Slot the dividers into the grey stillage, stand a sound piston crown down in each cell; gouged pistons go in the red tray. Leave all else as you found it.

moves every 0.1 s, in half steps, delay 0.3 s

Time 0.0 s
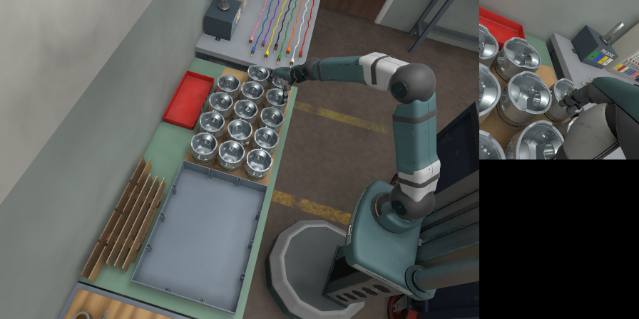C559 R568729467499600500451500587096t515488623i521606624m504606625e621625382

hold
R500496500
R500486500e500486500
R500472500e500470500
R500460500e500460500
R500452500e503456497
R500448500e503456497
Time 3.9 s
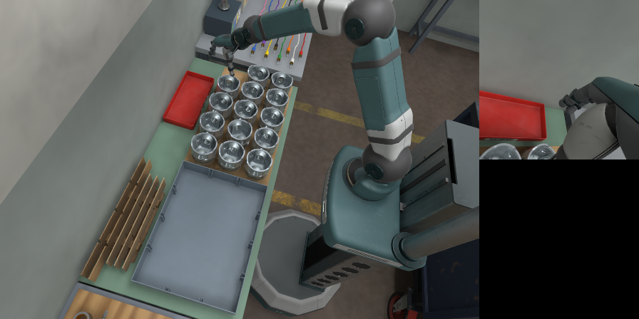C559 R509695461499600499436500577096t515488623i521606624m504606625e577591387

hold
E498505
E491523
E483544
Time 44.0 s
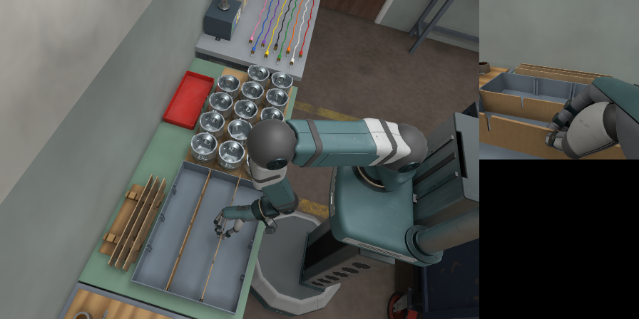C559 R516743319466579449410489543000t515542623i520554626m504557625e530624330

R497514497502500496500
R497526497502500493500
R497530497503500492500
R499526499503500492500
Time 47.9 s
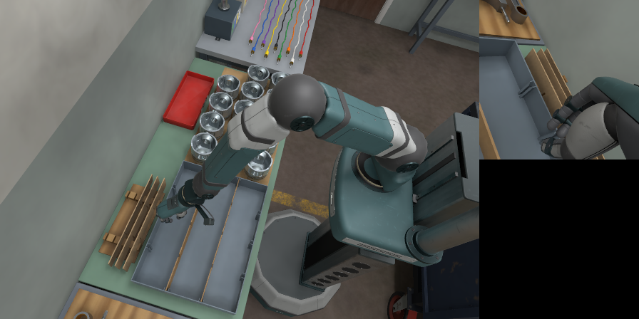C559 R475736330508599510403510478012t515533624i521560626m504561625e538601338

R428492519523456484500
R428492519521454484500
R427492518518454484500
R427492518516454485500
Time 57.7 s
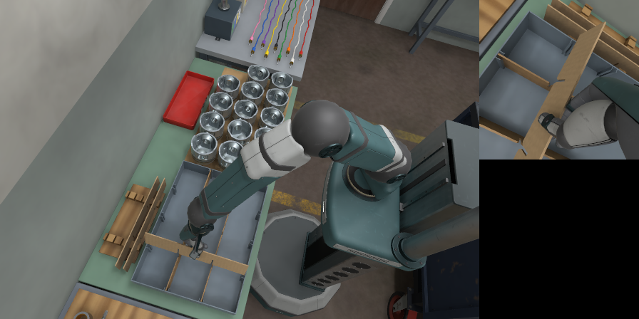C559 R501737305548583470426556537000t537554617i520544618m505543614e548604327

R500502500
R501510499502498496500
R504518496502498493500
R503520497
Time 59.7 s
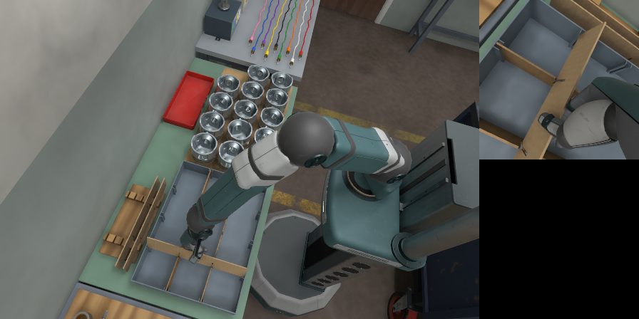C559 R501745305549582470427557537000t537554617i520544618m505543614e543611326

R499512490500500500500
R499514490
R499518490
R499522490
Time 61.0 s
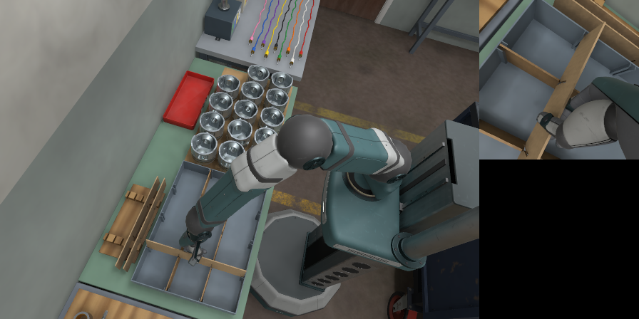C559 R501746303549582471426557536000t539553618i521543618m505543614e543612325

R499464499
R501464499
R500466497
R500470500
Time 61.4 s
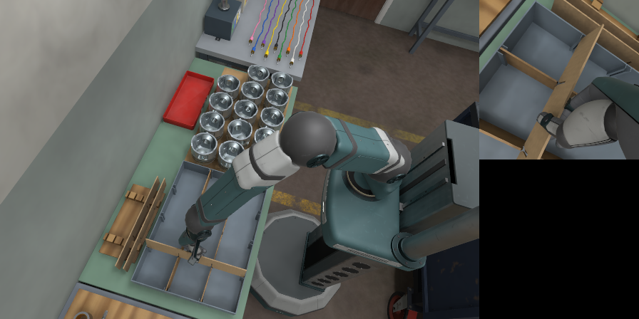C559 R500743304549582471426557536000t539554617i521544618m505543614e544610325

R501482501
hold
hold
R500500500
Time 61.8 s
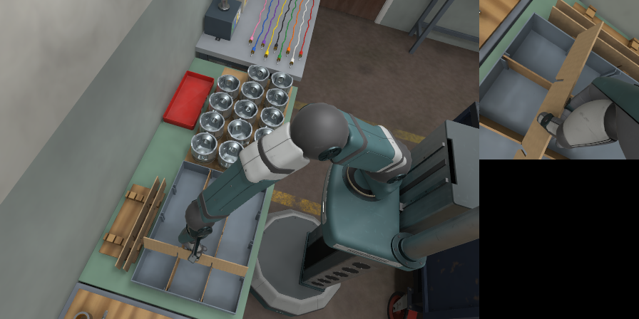C559 R501736303548582470426557536000t538554617i521544618m505543614e547605326

hold
R503508503500502497500
R505516506
R504518507500502497500
R504518507
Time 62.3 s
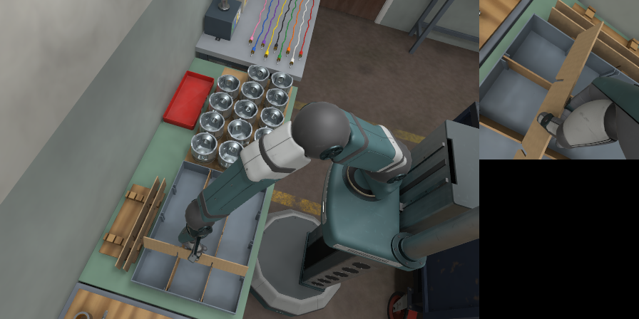C559 R501735303549582470426557537000t538554617i521544618m505543614e548604326

R503518506
R500516503
R497508500
R496504501
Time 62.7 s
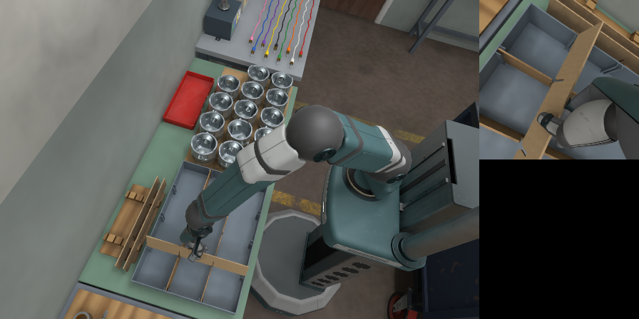C559 R502740305550581470428558538000t538554617i521544618m505543614e546607326

R497504503500500503500
R501508501498502504500
R503510500
R503512500
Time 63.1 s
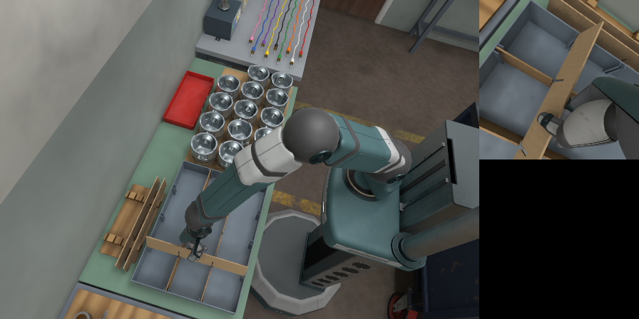C559 R501742305550582470428558538000t538554617i521544618m505543614e545608326

R501512499
R501512499
R500508500
hold
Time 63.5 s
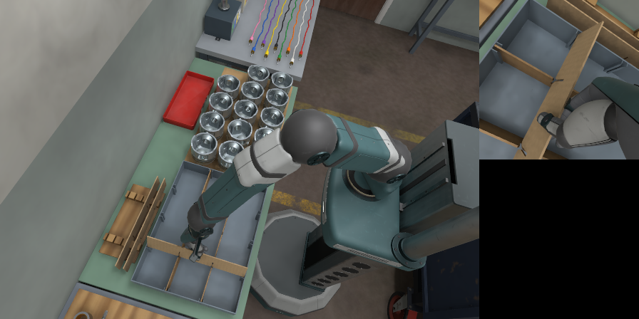C559 R501744305548582469427557538000t538554617i521544618m505543614e544609326

hold
hold
R499504496
R498506491
R498508491
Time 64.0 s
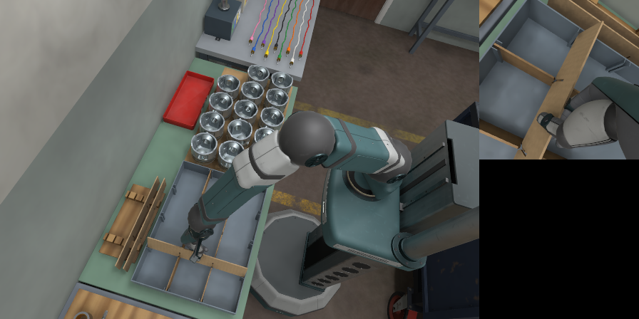C559 R502745305548582469427557538000t538554618i521544618m505543614e543610326

R498512491
R498514491
R499516493500500500500t497506498
R500514494t495506498
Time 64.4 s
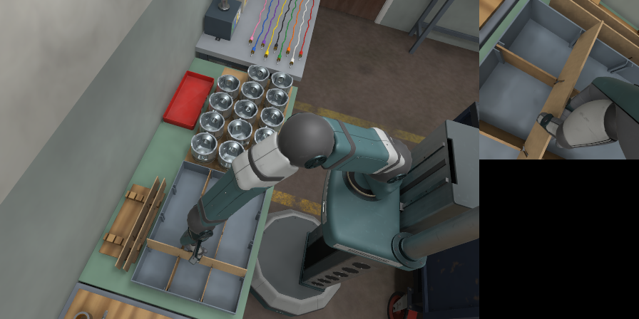C559 R501746304548582469427557538000t539553618i521543618m505543614e543611325

R502514496t493506499
R502514496t491505499
R500512497t490506499i500499499
R500512497
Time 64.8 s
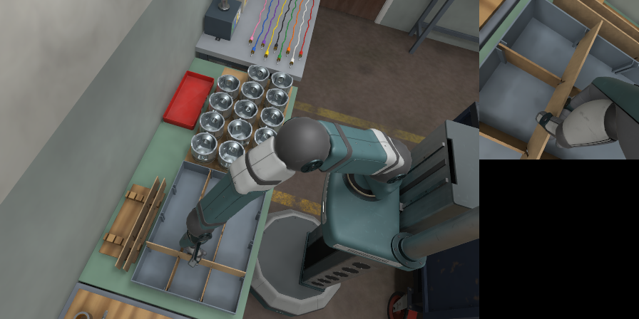C559 R501749303548582469427557538000t540553617i521543618m505543614e542614324

R500512497
R500512497
R500512497
R500512497
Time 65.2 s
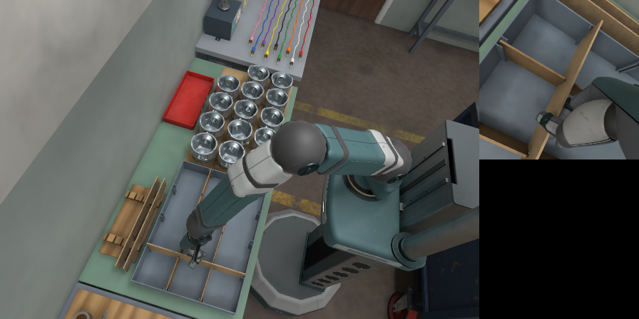C559 R501751302548582470427557537000t540554617i521544618m505543614e541615324

R500510497
R500512497
R500512497
R500510497
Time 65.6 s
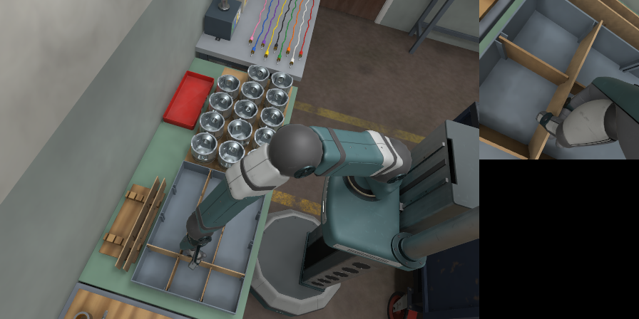C559 R501754302548582470427557537000t540554617i521544618m505543614e540617323

R500506497
hold
hold
Rt508487504i500499500
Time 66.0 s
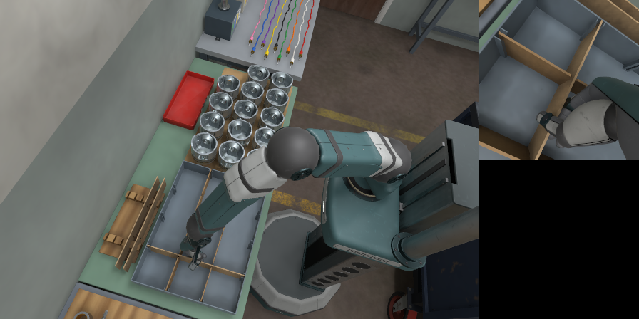C559 R501756302548582470427557537000t540554617i521544618m505543614e539619323

Rt508480505i500500501
Rt509477505i500501500
Rt509490500i500501500
Rt508506496
Rt504512495
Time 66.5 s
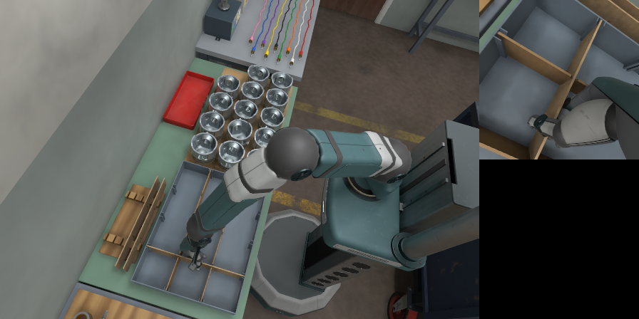C559 R501756302548582469427557538000t547540621i521544618m505543614e539619323

Rt500511496
hold
Rt499503499
hold
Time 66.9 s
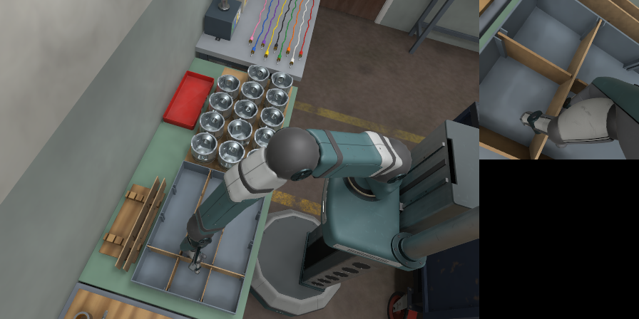C559 R501756302548582469427557538000t555542618i521544618m505543614e539619323

hold
R501500504
R502492509
R501454507
R491418508500492500500t497498502
R468430521501472504500t495496503
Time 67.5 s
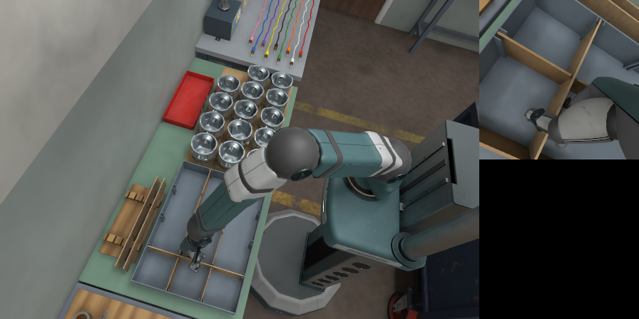C559 R501756302548582469427557538000t553546617i521544618m505543614e539619323

R442462534503452506500t494496503
R427486539504442507500
R427496539505440509500t497498501
R433498539505440509500
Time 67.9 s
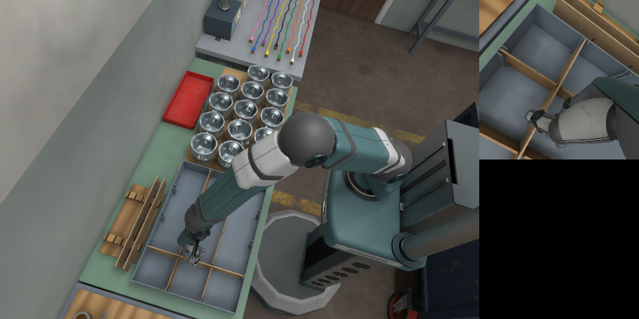C559 R498743305549583474422555531000t551545618i521545618m505543614e543610326

R436500540508442509500
R433502539508442509500
R435500538508440509500
R437500538511440509500
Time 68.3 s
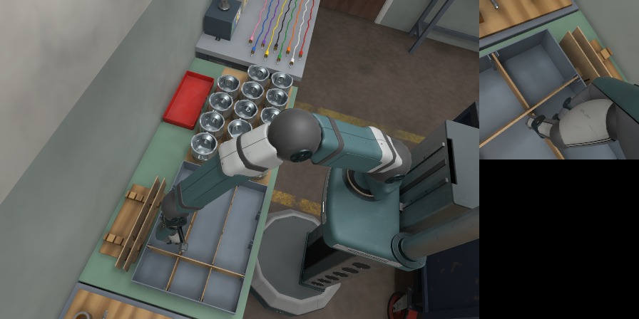C559 R482741315550587500413550496000t546542620i521545618m505543614e539616331

R439500540511442509500
R439500540511442509500
R440500538511442509500
R439504540512444508500
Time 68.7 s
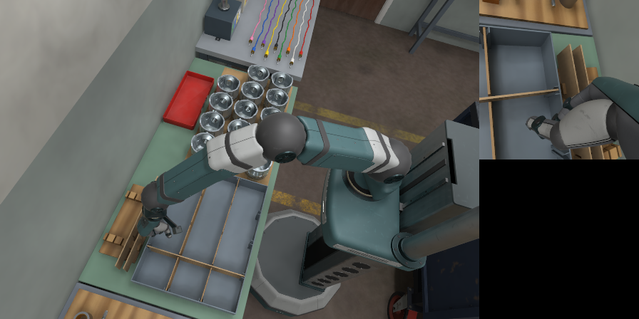C559 R467742324538589526420546461000t546541620i521545618m505543614e535623334

R440510541512452508500
R452520533508472506500
R465526524503490503500
R482518513
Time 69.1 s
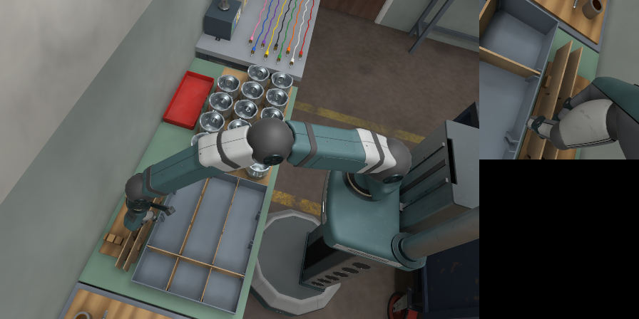C559 R453742333517587547441547434000t546541620i521545618m505543614e531632337

R494506505
hold
hold
Rt496511496i499497498
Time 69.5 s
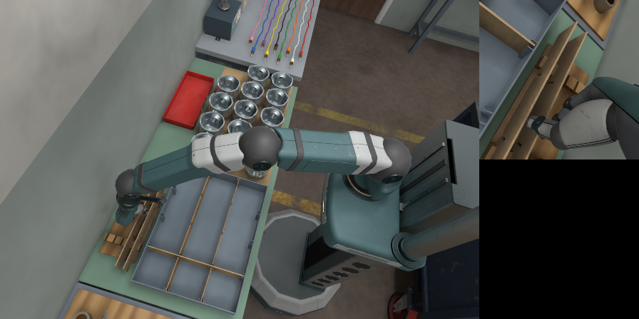C559 R445746339509585551449548429000t546541620i521545618m505543614e529643339

hold
hold
hold
hold
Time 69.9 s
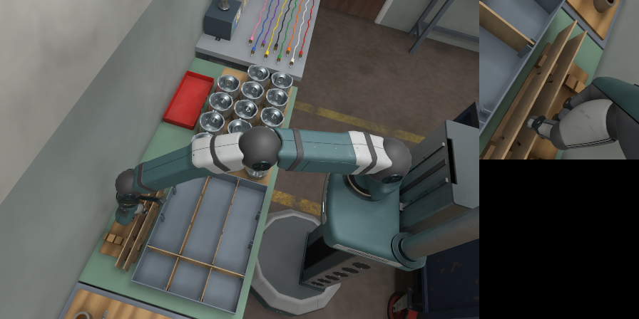C559 R445746339508585551448548429000t545544620i520544618m505543614e529643340

hold
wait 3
R499518499500498500500
R496536498500496500500
R496542498
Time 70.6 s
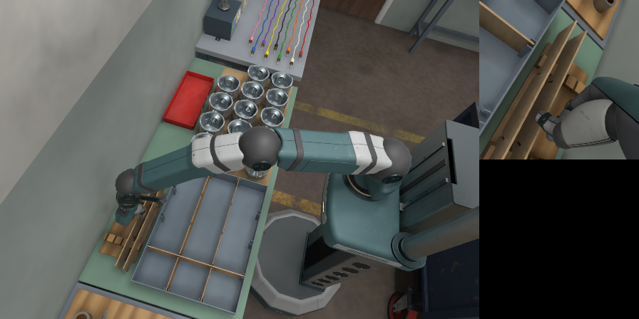C559 R445746339508585551448548429000t542552617i520542616m505543614e529643340

R500538500
R503524500
R500508500
hold
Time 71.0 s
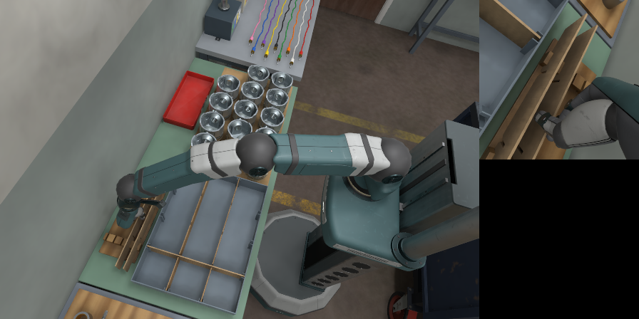C559 R444753339508585552450548428000t542552617i520542616m505543614e528649339

R500500500500500500500t500500501
Rt490504500i500499500
Rt487506499i500499499
Rt487508498
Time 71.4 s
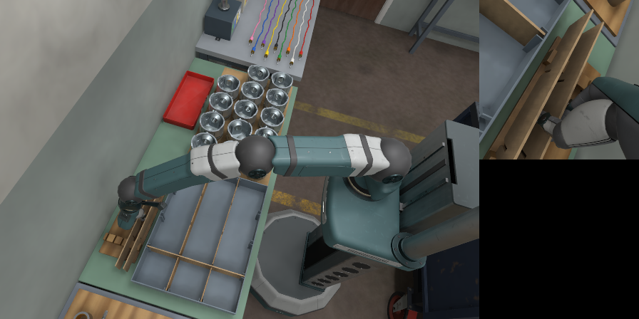C559 R444755339508585552449548428000t542552617i520542616m505543614e528651339

Rt487509497
Ri500497498
Rt489508497i500495497
hold
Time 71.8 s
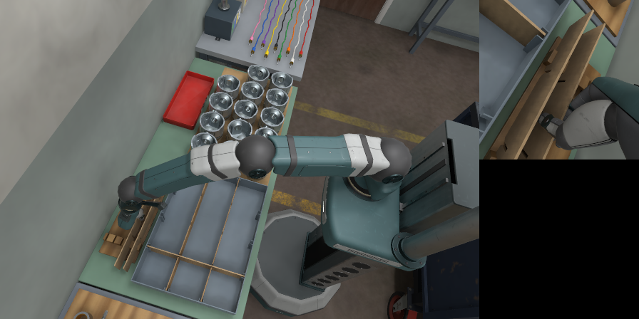C559 R444755339507585552450548428000t536554617i520543617m505543614e528651339

Rt491506498
hold
hold
hold
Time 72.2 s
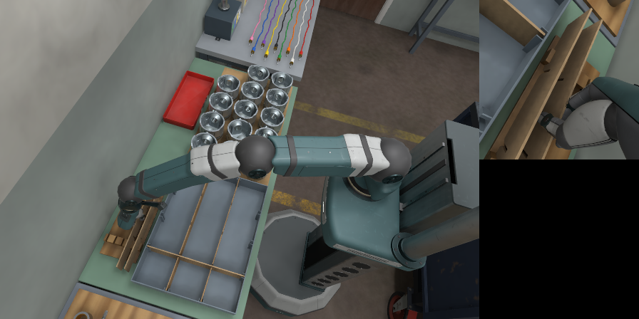C559 R444755339508585552449548428000t539553617i522543617m505543614e528651339

hold
R500484497
R500466497
R501438499
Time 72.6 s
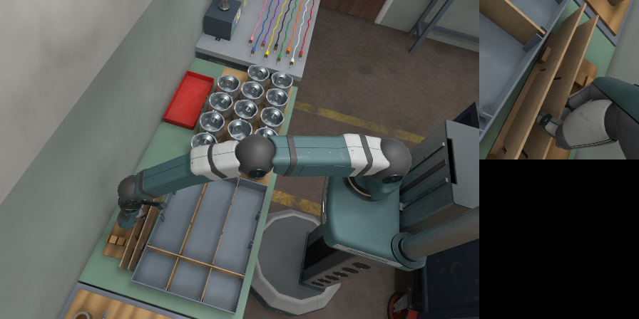C559 R444755339508585552449548429000t540552617i522543616m505543614e528651339

R501418499
R509420498499506499500
R520438498497514497500
R540464496493530495500
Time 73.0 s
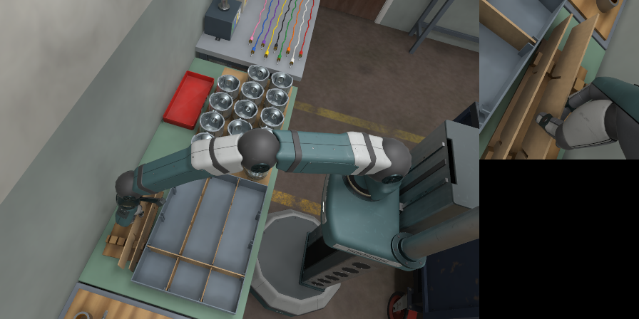C559 R444745339507585552449548428000t540552617i522543617m505543614e528645339

R561484496489544494500
R572494493488554492500
R575498493489558491500
R578500494489558491500
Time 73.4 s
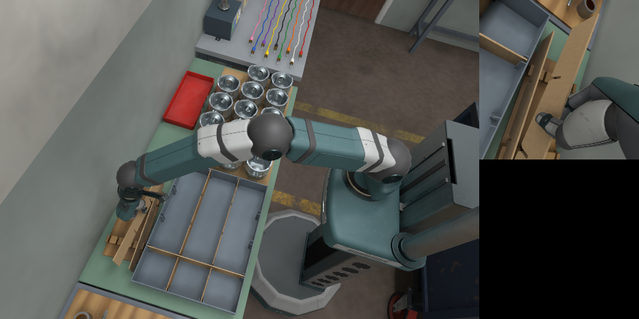C559 R451734338517587546439546436000t540552617i522543617m505543614e532630340

R579498495490558492500
R581498494490558492500
R581498494492558491500
R579500495492558491500
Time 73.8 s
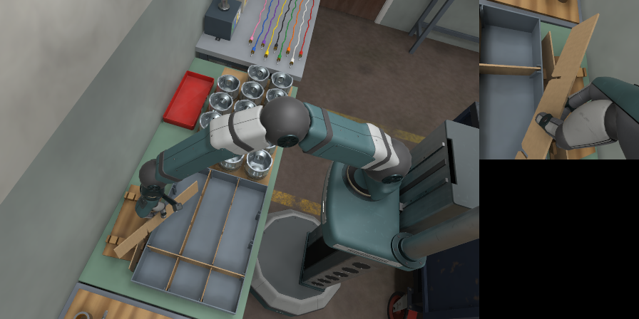C559 R471734336540589523418546467000t540552617i522543617m505543614e538615340

R579500495492560491500
R582500495493560493500
R584500494495558491500
R578502494495554491500
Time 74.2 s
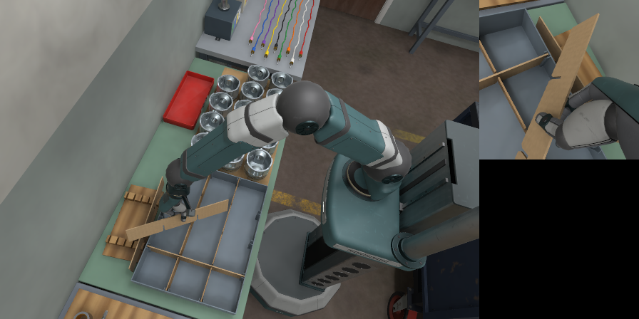C559 R487734334549587500413549498000t540552617i522543617m505543614e543608341

R567506496496546493500
R541514498499528496500
R516520499499512499500
R503514500
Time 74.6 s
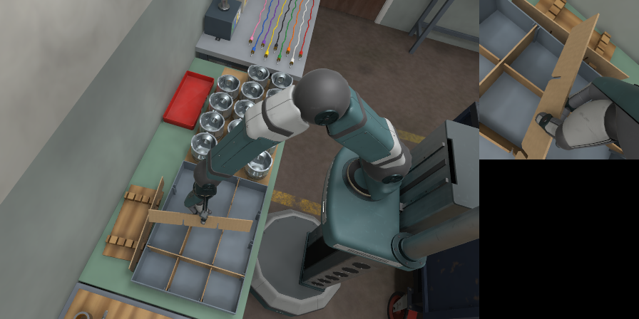C559 R505734331549584475422554532000t540552617i522543617m505543614e549600341

R500504500
hold
hold
R503508503500504497500
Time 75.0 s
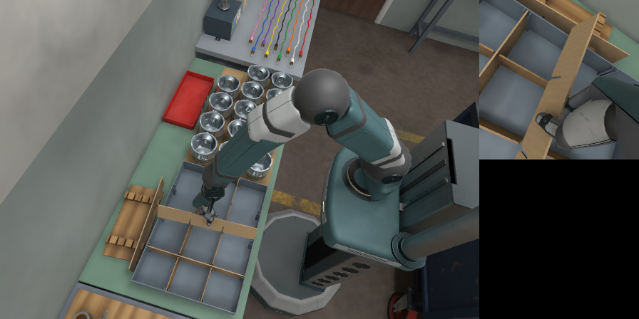C559 R508737331547583470426556539000t540552617i522543617m505543614e549600341

R504516504500508494500
R504518504500510494500
R504516504500508494500
R503516503500506497500
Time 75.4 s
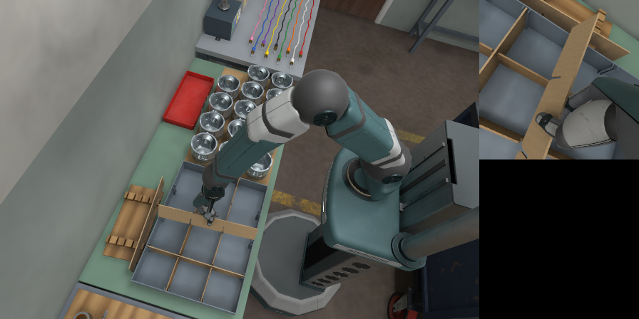C559 R509738331548582469428557540000t540552617i522543617m505543614e548600341

R500516503
R497510503
R496504501
R499504501500500503500
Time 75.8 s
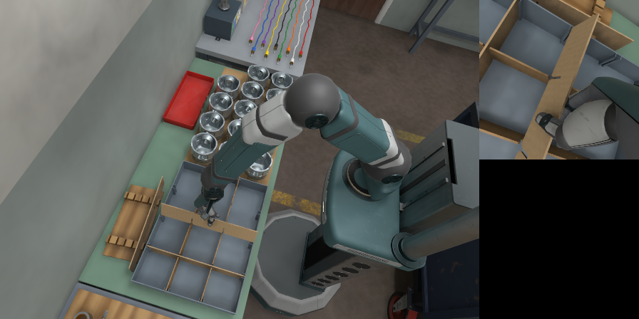C559 R510742332549581467432559544000t540552617i522543617m505543614e546603342

R501506501
R503510500500500503500
R503512500
R501512499
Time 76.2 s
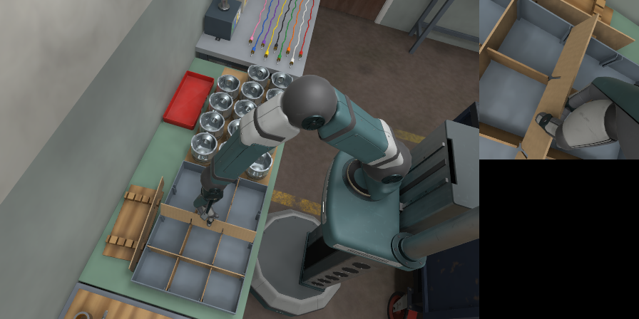C559 R509743332548581467431558544000t540552617i522543617m505543614e545605342

R499510499
R499506499
R500502500
hold
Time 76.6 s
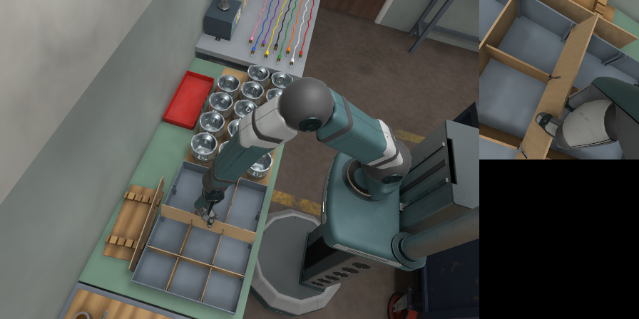C559 R509746332547582467431558544000t540552617i522543617m505543614e544606342

hold
R500502497
R500506494
R499508493
R498510489
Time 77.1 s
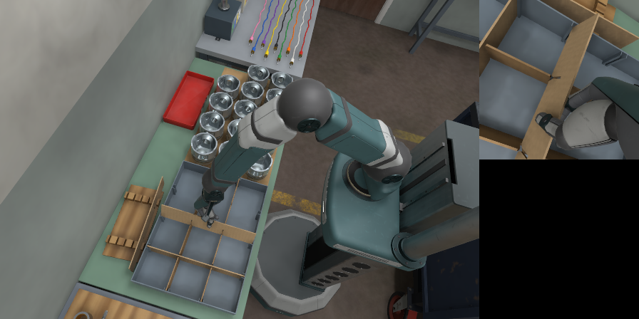C559 R509746332547582467431557544000t540552617i522543617m505543614e543607342

R498512486
R499514487
R501518489t493510497
R500520489t491511497
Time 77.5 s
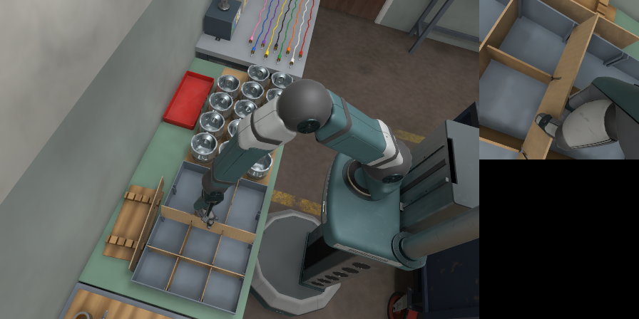C559 R509747331546582467431557544000t540551618i521541616m505543614e543607341

R500524489t490511497
R499500499500500500500t490509498
Rt493509497
Rt492508498
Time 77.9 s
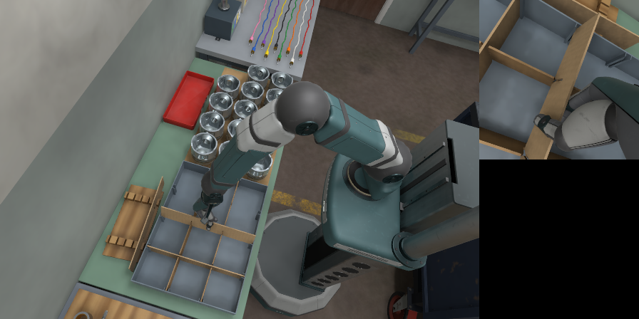C559 R508748330546582466430557544000t540549618i520538613m505543614e542608341

hold
R499500499
hold
hold
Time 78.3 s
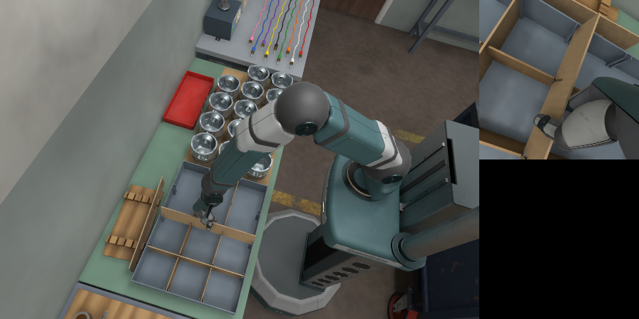C559 R508748331546582467430557544000t541549618i520538614m505543614e542608341

R499488499
R499472499
R500464497
R503464497
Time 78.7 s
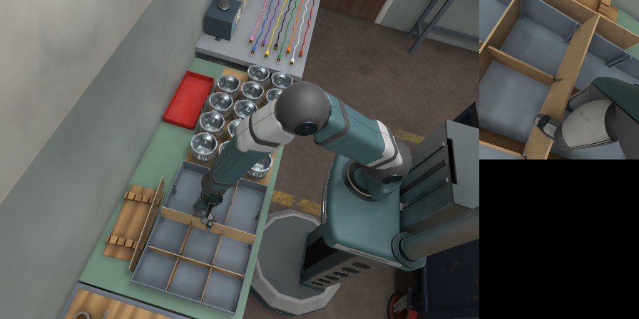C559 R508748331546582467430557544000t541549618i520538614m505543614e542608341

R500464497
R499466499
R500480500
hold
